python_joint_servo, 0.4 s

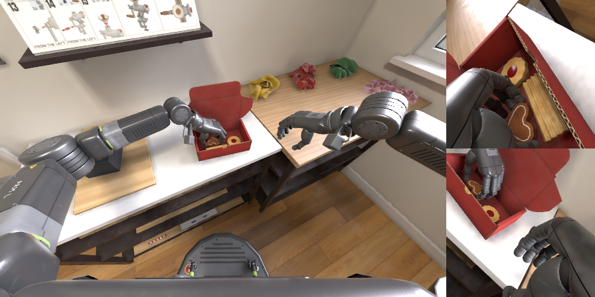R joints 64 72 -56 128 74 -58 18, 422 -214 148, 8 7 -99, 78 61 11, 40, tips 15 20 125, 21 74 126, 4 74 126, -12 75 122, -27 77 109. L joints 72 32 -78 89 82 -53 -26, 518 40 20, 8 2 -100, -25 97 0, 50, tips 15 -16 125, 21 -81 125, 4 -80 125, -13 -75 121, -27 -77 109. Torso joints 255. Base. Camera 105 -2 536, 60 0 -80, -1 -100 0
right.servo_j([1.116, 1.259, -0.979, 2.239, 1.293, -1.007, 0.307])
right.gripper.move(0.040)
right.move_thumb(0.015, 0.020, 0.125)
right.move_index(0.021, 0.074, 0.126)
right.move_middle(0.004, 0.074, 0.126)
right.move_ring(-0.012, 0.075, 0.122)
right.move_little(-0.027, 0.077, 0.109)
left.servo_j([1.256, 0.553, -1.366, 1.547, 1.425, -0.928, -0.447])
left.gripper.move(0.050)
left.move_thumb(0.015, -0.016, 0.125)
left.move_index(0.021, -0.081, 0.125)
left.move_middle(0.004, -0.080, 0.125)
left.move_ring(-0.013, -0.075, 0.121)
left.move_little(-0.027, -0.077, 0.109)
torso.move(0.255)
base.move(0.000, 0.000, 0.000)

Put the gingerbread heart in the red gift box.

right.move_thumb(0.015, 0.019, 0.125)
right.move_middle(0.004, 0.075, 0.126)
right.move_little(-0.028, 0.077, 0.109)
left.servo_j([1.255, 0.554, -1.366, 1.548, 1.423, -0.927, -0.445])
left.gripper.move(0.054)
left.move_thumb(0.015, -0.013, 0.125)
left.move_index(0.021, -0.084, 0.125)
left.move_middle(0.004, -0.082, 0.126)
left.move_ring(-0.013, -0.078, 0.121)
left.move_little(-0.027, -0.080, 0.109)
